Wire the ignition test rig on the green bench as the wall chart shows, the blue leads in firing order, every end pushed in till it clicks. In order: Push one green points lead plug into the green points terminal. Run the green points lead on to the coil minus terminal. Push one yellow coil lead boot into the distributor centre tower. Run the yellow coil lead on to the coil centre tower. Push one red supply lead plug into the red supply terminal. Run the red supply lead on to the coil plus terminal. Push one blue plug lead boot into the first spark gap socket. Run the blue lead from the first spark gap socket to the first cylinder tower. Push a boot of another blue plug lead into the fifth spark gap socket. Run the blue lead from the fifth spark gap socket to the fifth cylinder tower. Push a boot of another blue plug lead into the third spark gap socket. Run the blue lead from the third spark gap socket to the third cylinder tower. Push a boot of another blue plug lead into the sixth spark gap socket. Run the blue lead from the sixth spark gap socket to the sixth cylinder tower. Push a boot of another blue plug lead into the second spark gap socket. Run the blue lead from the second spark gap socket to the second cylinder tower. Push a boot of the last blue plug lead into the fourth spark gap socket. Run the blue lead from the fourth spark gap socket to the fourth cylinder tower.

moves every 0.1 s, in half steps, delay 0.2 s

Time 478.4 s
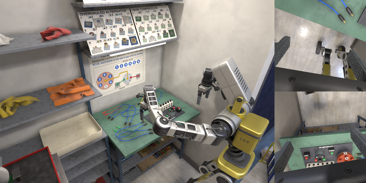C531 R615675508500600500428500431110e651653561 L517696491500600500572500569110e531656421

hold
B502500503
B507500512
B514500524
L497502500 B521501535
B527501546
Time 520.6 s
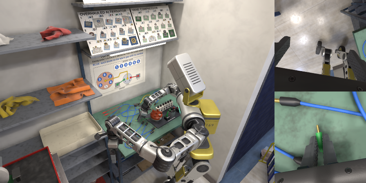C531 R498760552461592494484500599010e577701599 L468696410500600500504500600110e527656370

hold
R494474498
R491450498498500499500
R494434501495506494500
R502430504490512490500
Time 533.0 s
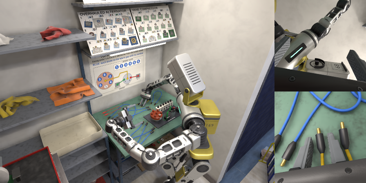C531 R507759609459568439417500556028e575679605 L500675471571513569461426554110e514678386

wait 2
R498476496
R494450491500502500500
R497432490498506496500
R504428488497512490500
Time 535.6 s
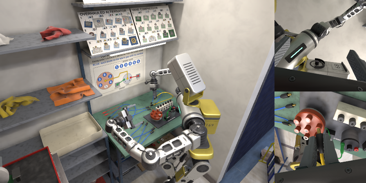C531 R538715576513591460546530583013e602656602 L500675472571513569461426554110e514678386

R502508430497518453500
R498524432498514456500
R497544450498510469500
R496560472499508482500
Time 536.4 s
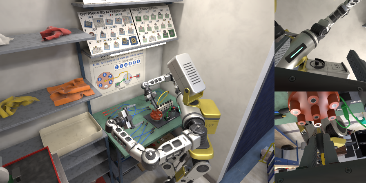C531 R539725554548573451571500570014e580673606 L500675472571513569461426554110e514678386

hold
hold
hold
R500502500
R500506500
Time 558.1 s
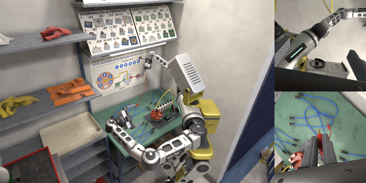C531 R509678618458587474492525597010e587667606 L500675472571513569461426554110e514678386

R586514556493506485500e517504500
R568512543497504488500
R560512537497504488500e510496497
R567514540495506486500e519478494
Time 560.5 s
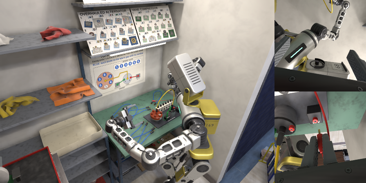C531 R594727594530587460576504565010e623633583 L500675471571513569461426554110e514678386

R505546479499506494500
R503536492
R501518498
hold
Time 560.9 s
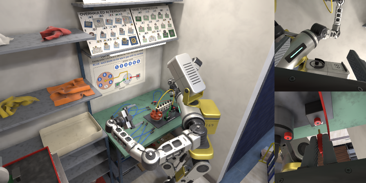C531 R596737586534584457580499561010e618635588 L500675472571513569461426554110e514678386

R500500500
hold
R500502500
R500504500
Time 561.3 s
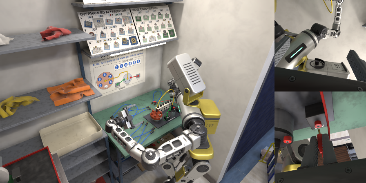C531 R596739586534584458580499561010e618636589 L500675471571513569461426554110e514678386

R500508500
R500510500
R500512500
R500512500
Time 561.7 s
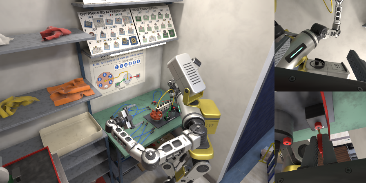C531 R596740586534584457580499561010e617637589 L500675471571513569461426554110e514678386

R500510500
R500500500
hold
hold
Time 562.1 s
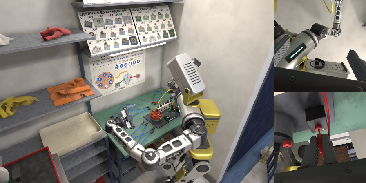C531 R596741586534584457580499561010e616638590 L500675471571513569461426554110e514678386

hold
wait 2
R500502500
R500506500
R500510500
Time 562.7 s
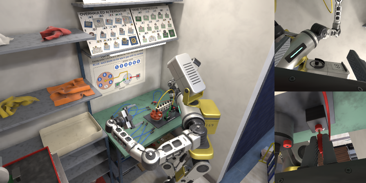C531 R596741586533584458579499561010e617638590 L500675472571513569461426554110e514678386

R500510500
hold
hold
hold
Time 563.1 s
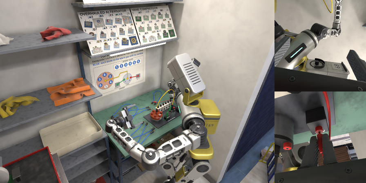C531 R596742586534584457580499561010e616638591 L500675471571513569461426554110e514678386

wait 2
R500504500
R500508500
R500512500502500501500
R500516500
R500518500
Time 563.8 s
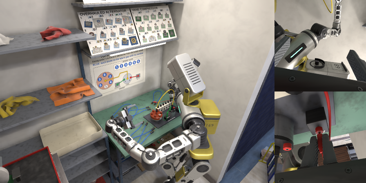C531 R595743586534584457580499561010e616639591 L500675471571513569461426554110e514678386

R500522500503500502500
R500518500
hold
hold
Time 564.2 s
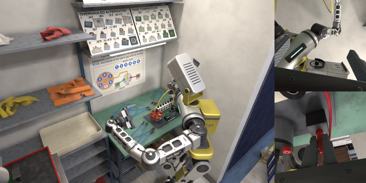C531 R595744586534584458580499561010e615639592 L500675471571513569461426554110e514678386

R500510500
R500504500503500502512
R500502500
hold
hold
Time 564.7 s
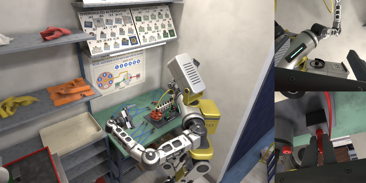C531 R595744586533584458580499561016e615639591 L500675471571513569461426554110e514678386

hold
hold
R493478510
R487456518
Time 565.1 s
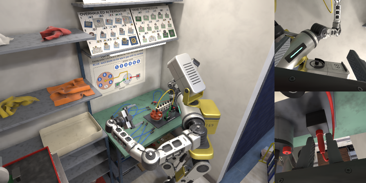C531 R596744586533585459580498560022e615639591 L500675471571513569461426554110e514678386

R483442523
R479438525e515486483
R472432531500498503500
R464428538501496508507
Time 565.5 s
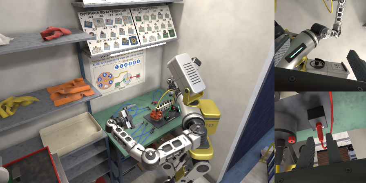C531 R593735590533585459580498561022e617635589 L500675471571513569461426554110e514678386

R448428551504490515500
R429434562506484522500
R417446568510480530500
R409462569514478535500
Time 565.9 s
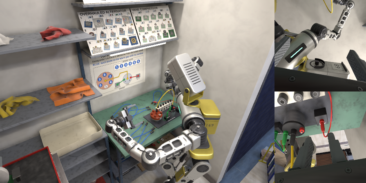C531 R585721598529588462577502564029e619633586 L500675471571513569461426554110e514678386

R408480564517478537500
R410496558520476540500e500534520
R420510548525476543500
R434522538528476543500
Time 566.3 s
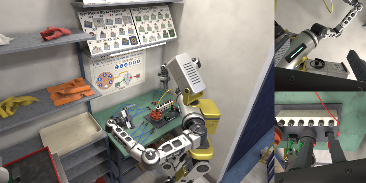C531 R567712612512596474565512575029e617637589 L500675472571513569461426554110e514678386

R451534526531478543500
R465544517531478543500
R482550507530480540500
R497556498530482537500
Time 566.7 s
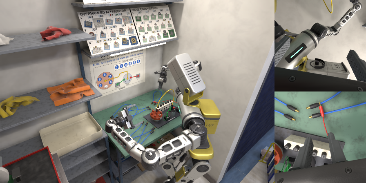C531 R551717621480598496544512589029e621643590 L500675472571513569461426554110e514678386

R507558490526486532500
R510556490520490527500e535526479
R503554492513494517500e516526495
R495546496507496508500
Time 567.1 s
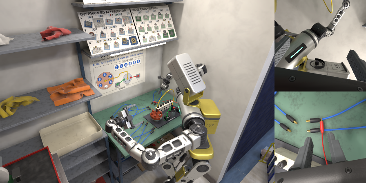C531 R551729621456589511530503595029e631647585 L500675471571513569461426554110e514678386

R494528498
hold
hold
hold
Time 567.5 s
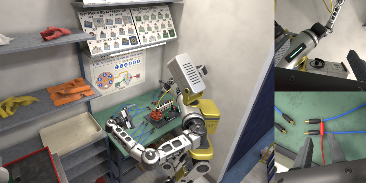C531 R550737620451586514527500596029e632651585 L500675472571513569461426554110e514678386

R487520508498508493488
R473540513495514486500
R465550514493516482500
R466546512495516484500e438520544
R476546509497510490500
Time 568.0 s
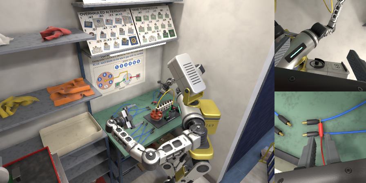C531 R548741621456589515532500595017e625650590 L500675471571513569461426554110e514678386

R484544508500504497500
R492538504
R493526502
R496516502
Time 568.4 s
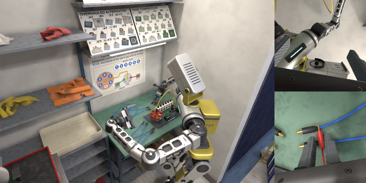C531 R542750623464592515539500592017e614655598 L500675472571513569461426554110e514678386

R497510500
hold
hold
hold
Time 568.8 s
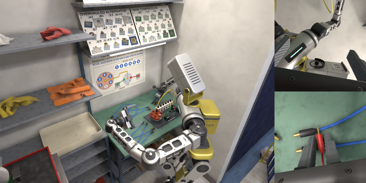C531 R541756624464592515539500592017e611657599 L500675472571513569461426554110e514678386

R504506498
R506510495
R504508495
hold
hold
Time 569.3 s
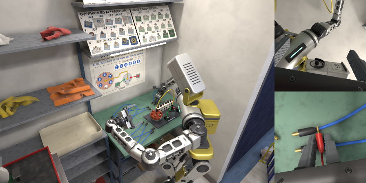C531 R541757624464592516540500592017e611657599 L500675471571513569461426554110e514678386

R504504498498500499483
hold
R504504498
hold
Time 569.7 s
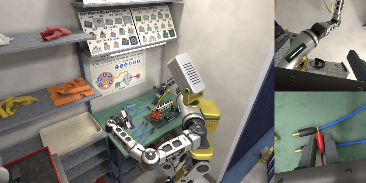C531 R541757624463592515540500592011e611657599 L500675471571513569461426554110e514678386

hold
hold
R498480499
R494454501498500496500
R496438499493504492500
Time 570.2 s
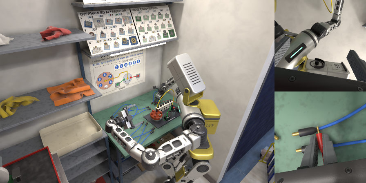C531 R541757623463592515540501592011e611657599 L500675471571513569461426554110e514678386

R503440492486510485500
R519454481475516477500
R533468472465520469500e499500502
R542476467462524467500e495504504
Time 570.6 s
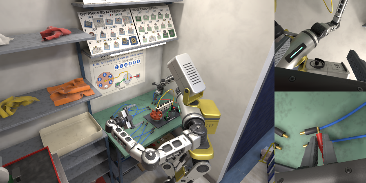C531 R541746623470595512543503590011e614653597 L500675471571513569461426554110e514678386

R546480462462526464500
R551484461460528463500
R553484459460528463500
R554484460460528463500
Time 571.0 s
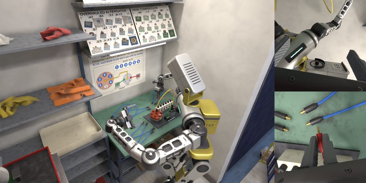C531 R550740616493599489560513579011e613653598 L500675472571513569461426554110e514678386

R555482459460530463500
R554482458462530464500
R555482456461530466500
R554484453461530466500
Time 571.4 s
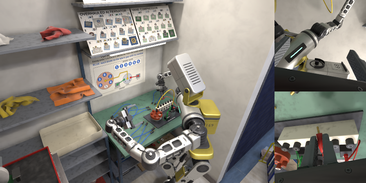C531 R561736607513590459579515559011e610652599 L500675472571513569461426554110e514678386

R553484452462530464500e498508503
R549486447465528467500e502506501
R544490443469526472500
R536498437479518482500
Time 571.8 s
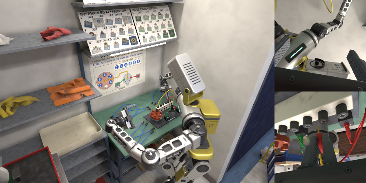C531 R573732597522570432593507536011e609653599 L500675471571513569461426554110e514678386

R526504437488510489500
R517506443
R511506458
R505504476
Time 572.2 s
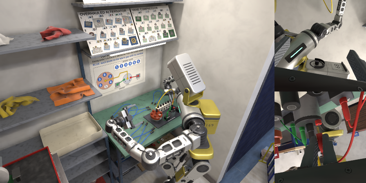C531 R581732584520554418597497522011e611651598 L500675471571513569461426554110e514678386

hold
hold
hold
hold
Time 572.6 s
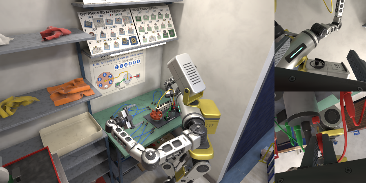C531 R582732578520553418597497522011e612649597 L500675471571513569461426554110e514678386

hold
R501504498499500502500
R501508498498500503500
R501510498498502503500
R500512500
R500512500
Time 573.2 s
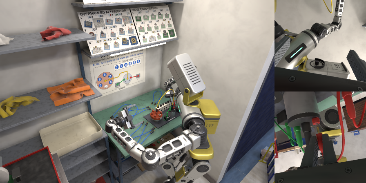C531 R582733578520553418597498522011e612650597 L500675471571513569461426554110e514678386

R500510500
R502508501
hold
hold
